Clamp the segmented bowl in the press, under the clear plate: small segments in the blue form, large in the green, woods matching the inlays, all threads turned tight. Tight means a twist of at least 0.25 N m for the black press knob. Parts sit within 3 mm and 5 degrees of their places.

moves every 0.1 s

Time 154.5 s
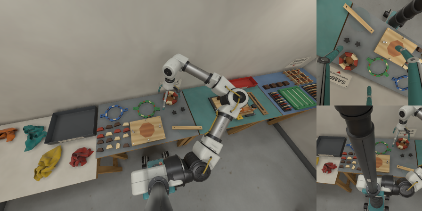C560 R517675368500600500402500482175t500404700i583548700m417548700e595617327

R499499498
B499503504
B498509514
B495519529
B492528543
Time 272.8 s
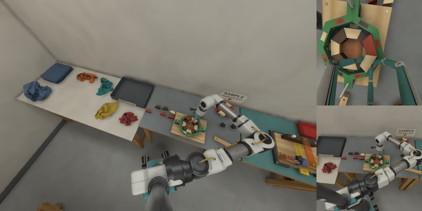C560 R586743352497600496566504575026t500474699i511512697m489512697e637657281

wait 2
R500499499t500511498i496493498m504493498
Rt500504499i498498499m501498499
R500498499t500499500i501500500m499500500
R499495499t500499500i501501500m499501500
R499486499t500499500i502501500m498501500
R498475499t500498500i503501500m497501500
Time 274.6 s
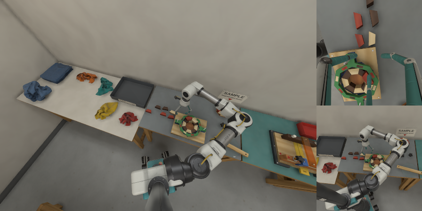C560 R550730369499600497585503552083t500451699i541524699m459524699e619656315

R425499532501517499500
R425500532502517499500
R425503531502518500500e440501544
R426509531502517500500
R429522530502516500500
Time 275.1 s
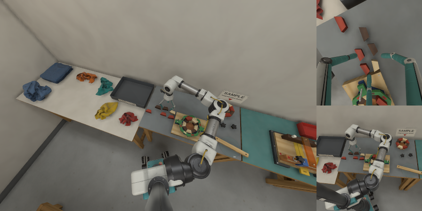C560 R521731382500600498595501530084t500451699i542524699m459524699e593657337

R436536527502515500500
R451545520502511500500
R469545513502507500500
R485534505501504500500
R494521501
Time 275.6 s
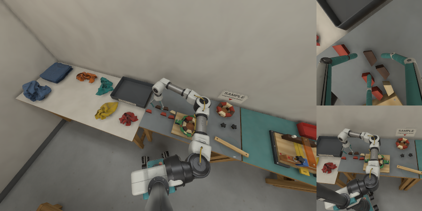C560 R500747392500600499599500513084t500451699i542524699m459524699e574664345

R498509499
hold
hold
hold
R500508499t500503500i498499500m502499500
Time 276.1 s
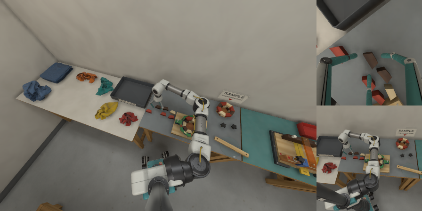C560 R499751393500600500599500512084t500451699i542524699m459524699e574666345

R500515500t500508500i493496500m507496500
R500515500t500512500i490494500m510494500
R500508500t500512500i490494500m510494500
Rt500512500i490494500m510494500
Rt500512500i490494500m510494500
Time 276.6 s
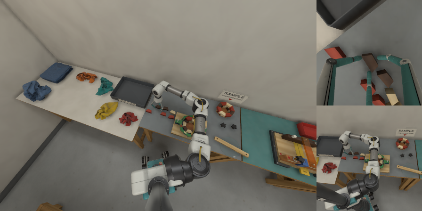C560 R500756393500600500599500512052t500469699i528516699m472516699e573668345

Rt500512500i490494500m510494500
Rt500510500i490494500m510495500
Rt500502499i496497499m504498499
R499498498t500506498i488493496m509496497
R499495499t500510496i481489493m514494495
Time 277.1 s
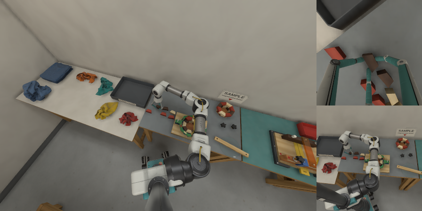C560 R500756393500600500599500512035t500477699i523513699m480509698e573668345

R499489499
R499474499t500512497i479487493m514498497
R500459498i482486494m512502498
R503443496500503500500t500509498m512503498
R508435492500507500500i482485493m512504497
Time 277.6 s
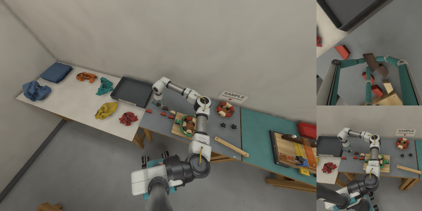C560 R500741392500600500599500510029t500482698i524514700m485506698e575663344

R521433483500518500500
R535439473500530500500e542471484
R550455463500542500500i478488493m511495496
R559471456499550500500
R564486453499554500500
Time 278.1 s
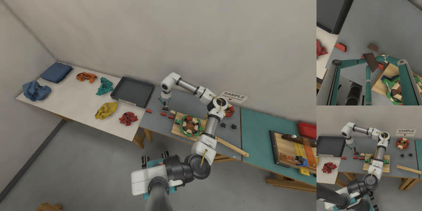C560 R516721382499600501594501467027t500483697i525514700m486504696e594652337

R565493452499555500500t500508498i480487494m509500498
R565497451499556499500i481486493m510502498
R564499451499556499500
R564499451499556500500
R562500453499554500500i481484493m510503498
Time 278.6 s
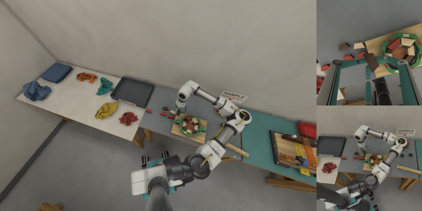C560 R546720359499600501532501405026t500484697i524515700m487503696e619653315

R555503458499547500500
R544509466499539500500
R528524478499526499500
R514537488499514499500m510504498
R505538495
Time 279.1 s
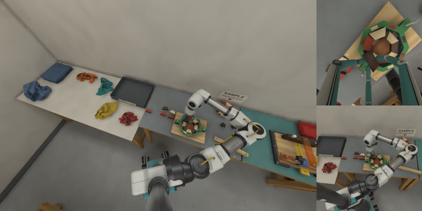C560 R561729349500600500487500401026t500484697i526514700m488504696e631655296

R501529498
R500515499i478489494m508498498
R499506499500500500500
hold
Ri480486493m510500497
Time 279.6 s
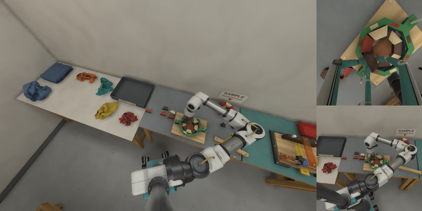C560 R561735348500600500486500401026t500484697i524516700m487502696e631657295

hold
Ri482484494m510502497
R498499499500500499500e501496500
R497501499498499498500
R497504500497498496500
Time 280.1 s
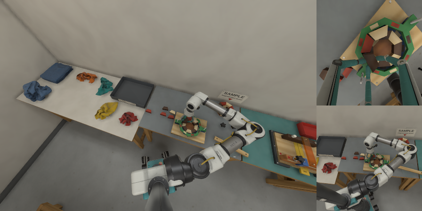C560 R561735348501600499487499401025t500484697i525514700m488503696e631656296

R496509500495498496500
R497513499496498496500
R498516499i480485493m509503498
R499513500
R498508503
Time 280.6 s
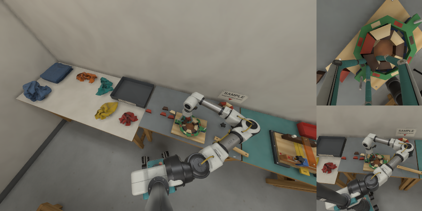C560 R561741349505600495489495401025t500484697i526514700m488503696e628657301

R497503505
R497501506
R497500505
R498501502
hold
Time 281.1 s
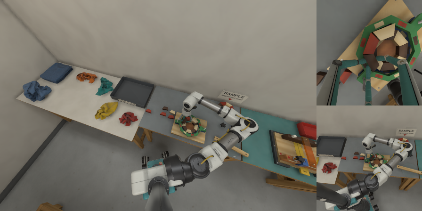C560 R560742351505600495489495401025t500485697i526514700m488503696e627658303

hold
R499500500t500506498m510504498
Rt500504499i485488495m507502499
R499500500500500500500t500501500i495496499m502501500
R498499500t500499500i501500500m499500500
R498498500t500498500i501500500m499500500
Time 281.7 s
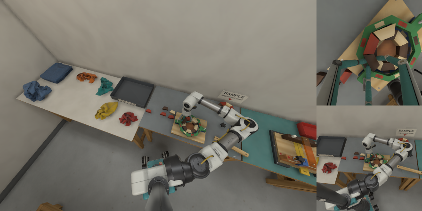C560 R560742351506600495489495401027t500485697i527516701m488504696e627658304

R499497499t500497501i501500500m498501500
R499493499t500497501i501500500m497502500
R499486498t500492501i504502500m493505501
R499470499t500485501i508505499m486510502
R498454499t500480501i511507499m482513502
